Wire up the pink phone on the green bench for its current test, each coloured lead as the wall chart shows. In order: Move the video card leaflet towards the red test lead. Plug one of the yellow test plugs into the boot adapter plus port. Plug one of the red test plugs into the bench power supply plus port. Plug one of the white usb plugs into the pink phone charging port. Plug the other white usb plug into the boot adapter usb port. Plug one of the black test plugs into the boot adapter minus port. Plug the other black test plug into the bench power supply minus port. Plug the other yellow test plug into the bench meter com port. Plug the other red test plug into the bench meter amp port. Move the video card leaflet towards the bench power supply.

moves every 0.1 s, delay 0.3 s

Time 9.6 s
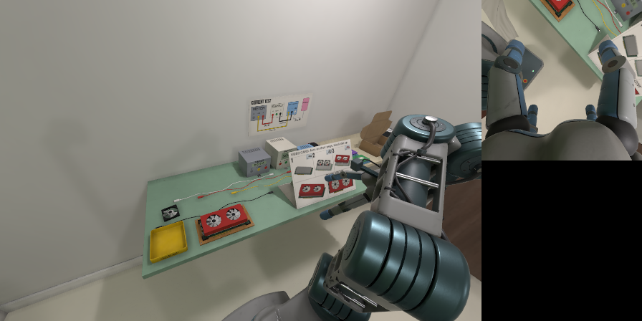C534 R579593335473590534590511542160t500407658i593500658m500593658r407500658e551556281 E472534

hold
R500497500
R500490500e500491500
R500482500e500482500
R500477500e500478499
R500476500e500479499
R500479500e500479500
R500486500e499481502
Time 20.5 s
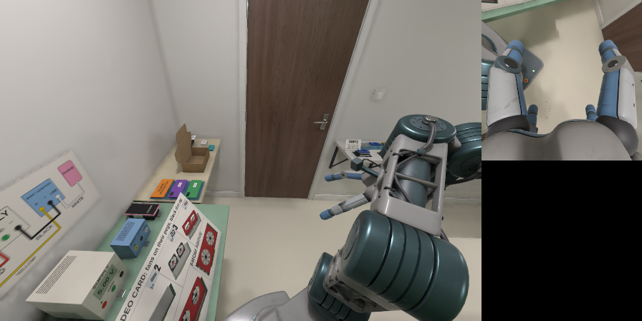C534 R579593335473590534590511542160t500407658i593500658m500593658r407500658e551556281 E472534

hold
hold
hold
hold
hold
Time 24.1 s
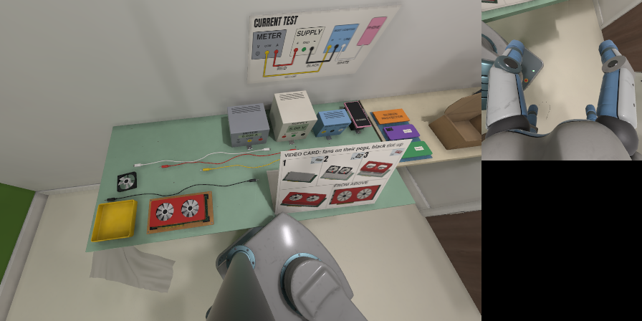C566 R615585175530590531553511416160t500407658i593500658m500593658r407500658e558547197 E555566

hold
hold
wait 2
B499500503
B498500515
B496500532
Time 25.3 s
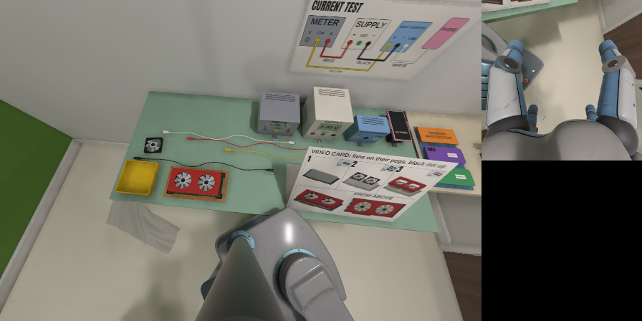C568 R607584163534590527542512410160t500407658i593500658m500593658r407500658e552546191 E562569

B494500549
B496500535
R500500500 B497500518
B499500508
R499500499 B501500511
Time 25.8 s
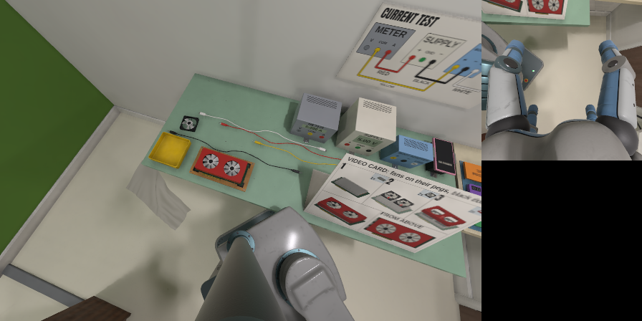C568 R607584163534590527542511410160t500407658i593500658m500593658r407500658e552546192 E562569

B501500523
B502500536
B503500547
B503500556
B503500563
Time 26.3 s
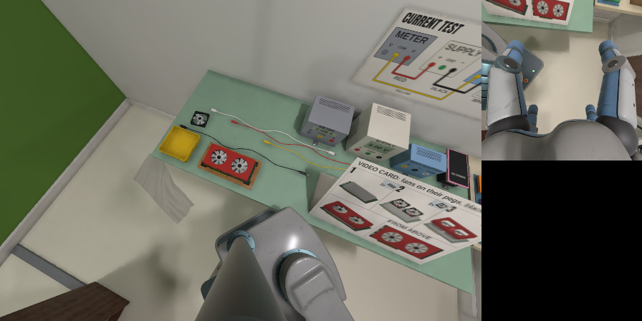C568 R607584163534590527542511410160t500407658i593500658m500593658r407500658e552546191 E562569

B503500569
B504500573
R501500501 B504500575
B504500576
B504500575
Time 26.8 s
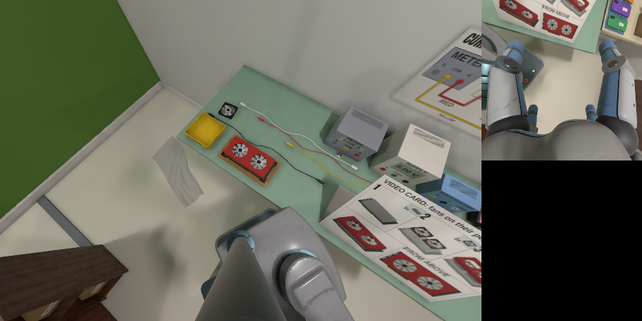C568 R607584163534590527542511410160t500407658i593500658m500593658r407500658e552546191 E562569

B504500571
B503500565
B503500557
B503500548
B502500538
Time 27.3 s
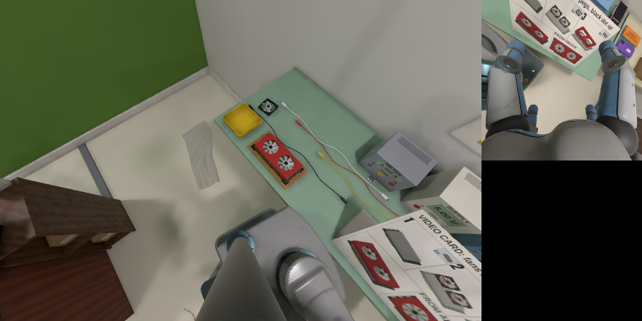C568 R607584163534590527542511410160t500407658i593500658m500593658r407500658e552546191 E562569

R499500499 B501500528
B501500516
hold
hold
hold
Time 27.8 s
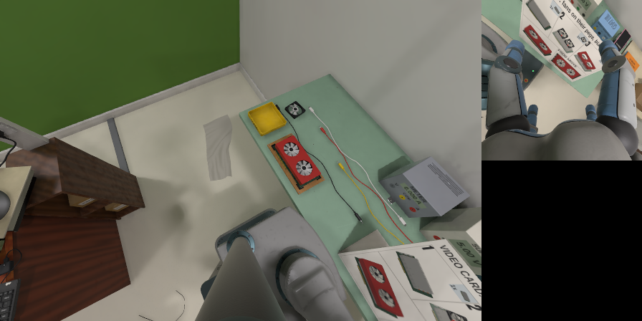C568 R607584163534590527542511410160t500407658i593500658m500593658r407500658e552546191 E562569

hold
hold
E496499
E481496
E455491
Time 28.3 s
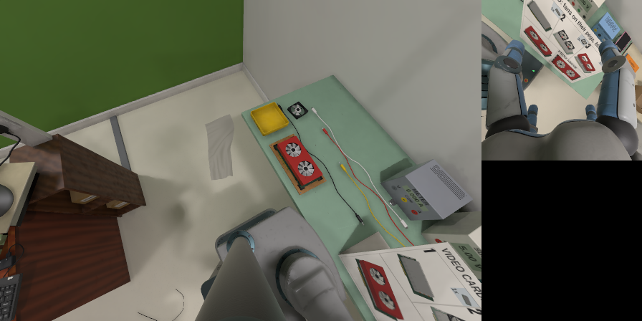C568 R607584163534590527542511410160t500407658i593500658m500593658r407500658e552546191 E562569

E424485
E394480
E370475
E352471
E343469
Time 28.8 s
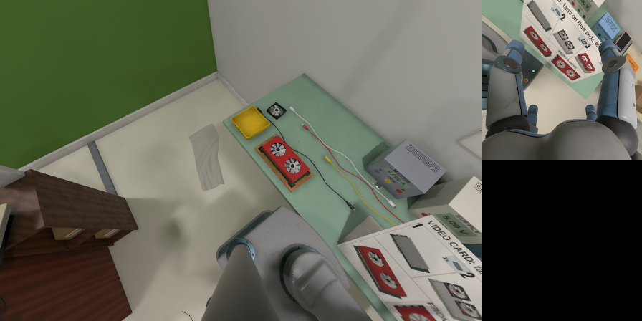C566 R621585187527590534561511421160t500407658i593500658m500593658r407500658e562547203 E549566

E342469
E350471
E366474
E389479
E418484
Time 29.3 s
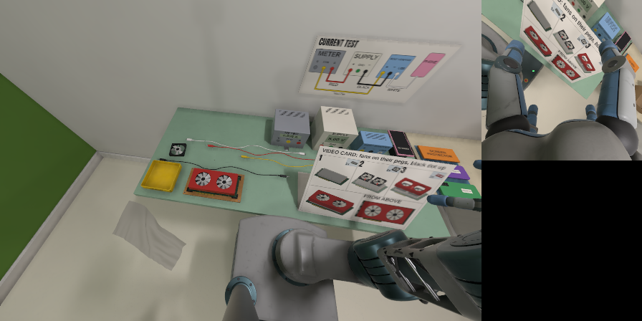C557 R621587287494590543599511491160t500407658i593500658m500593658r407500658e569549255 E502557

E451491
hold
hold
hold
hold
